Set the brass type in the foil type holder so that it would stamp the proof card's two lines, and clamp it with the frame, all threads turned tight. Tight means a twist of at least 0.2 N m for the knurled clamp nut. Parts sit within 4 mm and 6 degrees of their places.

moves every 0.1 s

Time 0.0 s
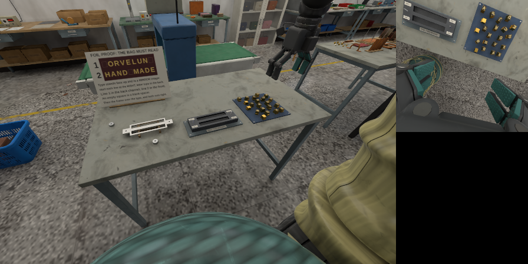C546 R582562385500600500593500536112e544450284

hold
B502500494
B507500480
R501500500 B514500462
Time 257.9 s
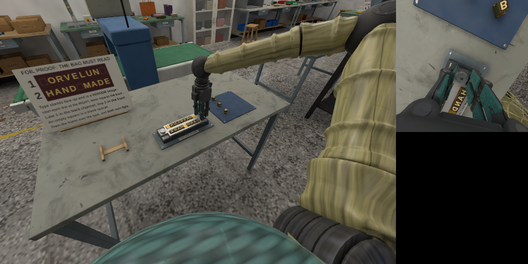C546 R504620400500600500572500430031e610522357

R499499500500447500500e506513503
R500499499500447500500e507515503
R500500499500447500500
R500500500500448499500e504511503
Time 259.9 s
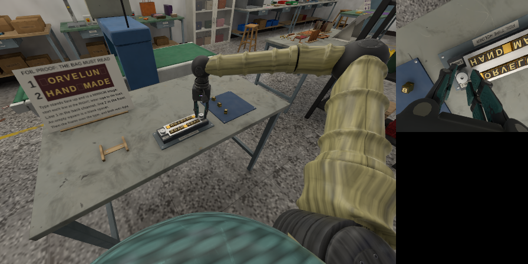C546 R504620401500600499400500502031e616542362

R500500499500450500500
R500500499500450500500e502508501
R499499500500454500500
R499500500500473500500
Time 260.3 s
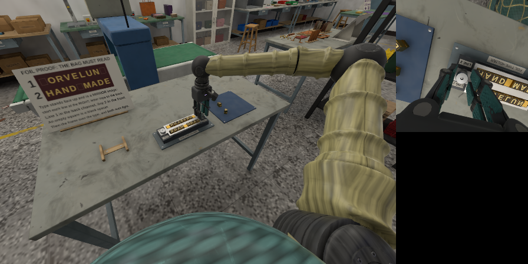C546 R505620400500600500421500438031e617545362

R499499500500491500500
hold
hold
R500501499
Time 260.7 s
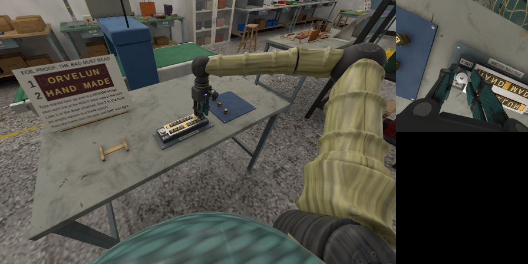C546 R504620400500600499423500436031e617545362

R501501499500500500468
hold
hold
hold
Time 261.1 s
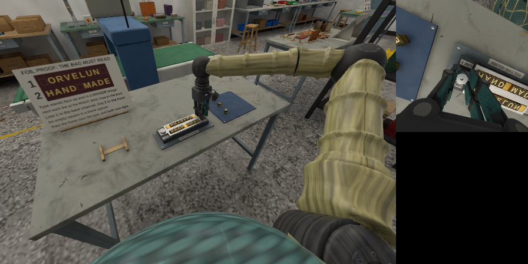C546 R505620400500600499423500436023e617545362

R499499500500504500500
R499499500500521500500e500499500
R499500500500540500500
R500500500501549500500e499495499
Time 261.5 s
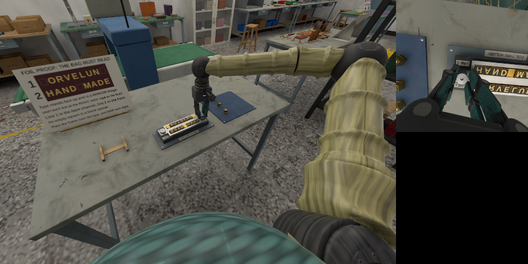C546 R504620400500600499404500471023e617544362

R500500500501550500500
R500500500500550500500e499495499
R500500500500550500500
R500500500500551500500e499495499
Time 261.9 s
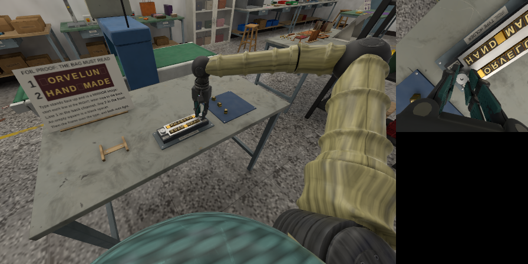C546 R504620400500600500411500545023e616541361

R500500500500551500500
R500500500500550500500e500493498
R501500500500550500500
R501500500500550500500e500494498
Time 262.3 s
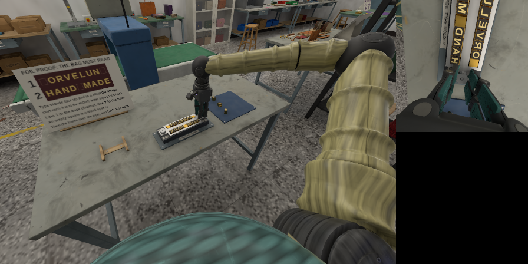C546 R504620400500600499466500594023e616538361

R501500500501551500500
R501500500500551500500e499493498
R501500499500551500500
R501500499500552499500e497492499
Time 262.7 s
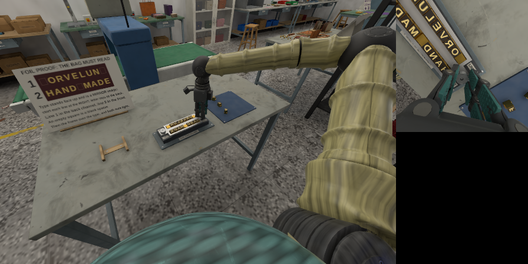C546 R504620400499600500541500591023e615535360

R501500499500552499500
R501500499500553500500e497491498
R501500499500553500500
R501500499499553500500e496491498
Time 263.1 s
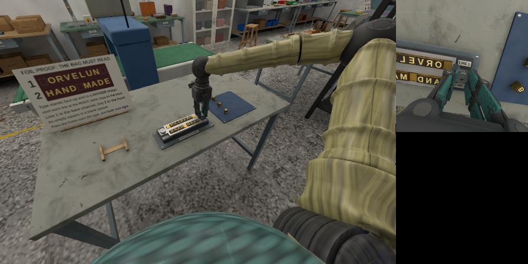C546 R504620401500600500594500535023e613531359

R500500499499553500500e496492499
R500500499500553500500
R500500498500552500500e496490498
R500500498500552500500
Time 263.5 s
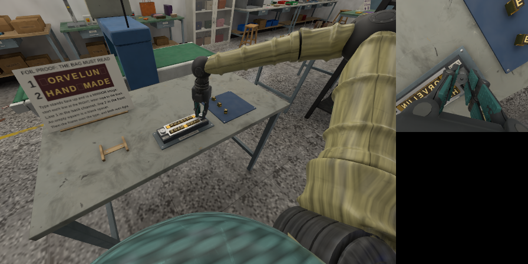C546 R505620401500600500591500458023e612527359

R500500499500553500500e495489497
R500500499500553500500
R499500499500553501500e496487496
R499500499500553501500
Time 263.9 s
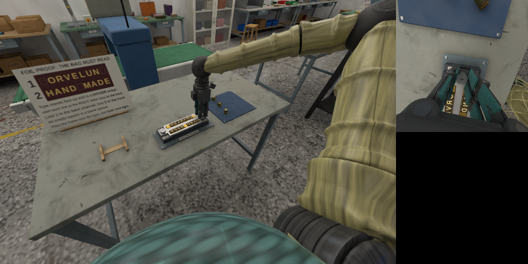C546 R505620401500600500533500406023e609521357

R499500499500548500500e494488497
R499500499500528500500
R499500499500509500500
hold
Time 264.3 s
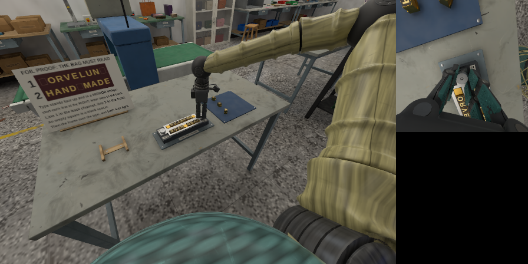C546 R505620400500600500498500400023e607518356

hold
R499500499500500500510
R499500499500500500508
hold
R500499500
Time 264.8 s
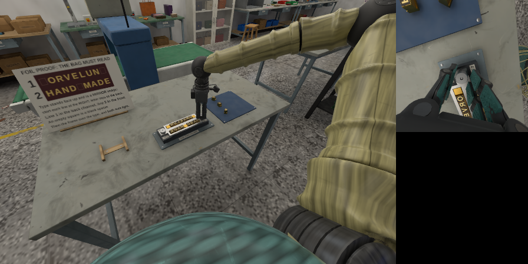C546 R505620400500600500498500400031e607518356

R500499500500495500500
R500499500500476500500
R500499500500457500500e507513503
R500500500500448500500
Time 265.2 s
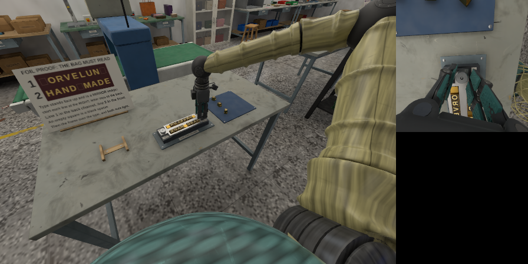C546 R505620400500600500532500405031e609520357

R500500500500447500500e507515504
R499499499500447500500
R500500499500448499500e506513503
R500500500500448499500
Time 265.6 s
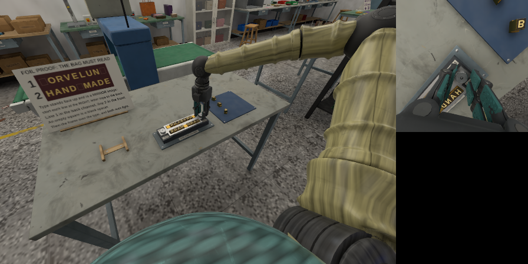C546 R505620400500600500590500456031e611526358

R499500500500447500500e505513503
R499499500500447500500
R500500500500447500500e504512503
R499499500500447500500
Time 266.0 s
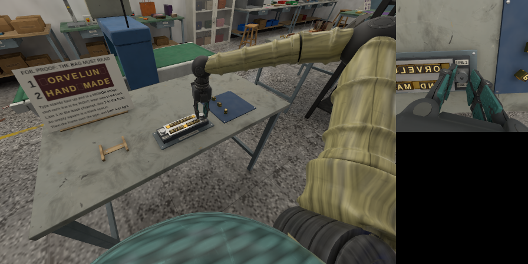C546 R505620400500600500594500534031e613531359

R500500499500448499500e504511502
R500500499500448499500
R500500500500447500500e504510502
R499499500500448500500
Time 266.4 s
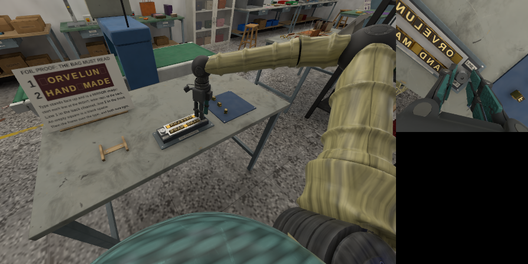C546 R505620400500600500542500591031e615535360

R500501500500449500500e502509502
R499500500500449500500
R500500499500450500500e503509501
R500499499500450500500
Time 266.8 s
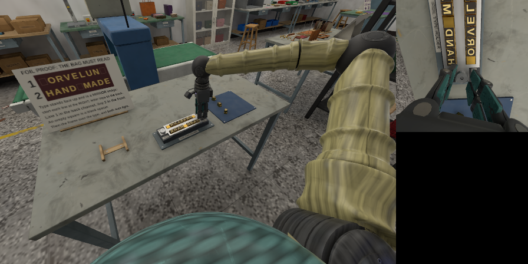C546 R505620400500600500467500595031e616538361

R500500500500450500500e501508502
R499500500500450500500
R500500500500450500500e503508501
R500499499501449500500
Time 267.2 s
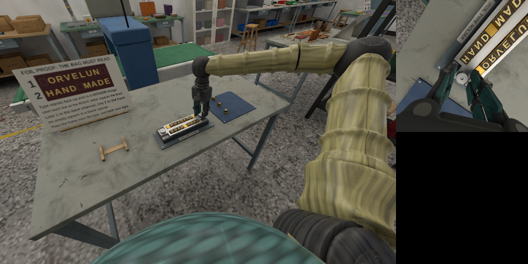C546 R505620400500600499411500546031e617541361

R500500499500449500500e502507501
R499500499500450499500
R499500500500460500500e501506501
R499499500500479500500
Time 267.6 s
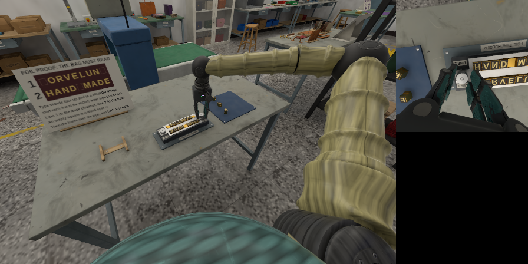C546 R505620400500600500402500478031e617543362

hold
hold
hold
R500500499500500500468
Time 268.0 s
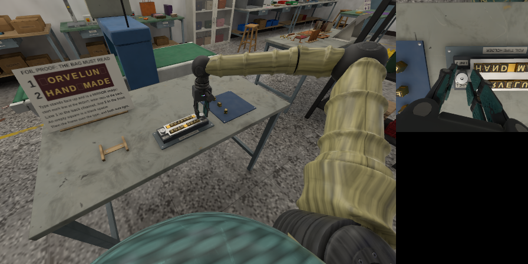C546 R505620400500600500404500473031e617544362

hold
R499500500
hold
R500500500500504500500
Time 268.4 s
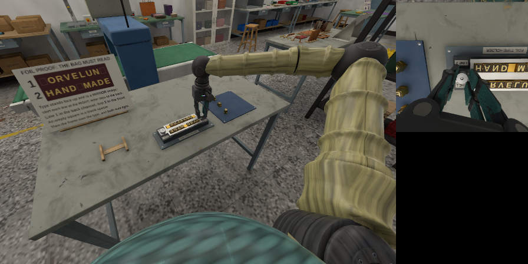C546 R504620400500600500404500473023e617544362

R500500499500521500500
R500500499500540500500e500496499
R500500499500549500500
R500500499500551500500e499495499
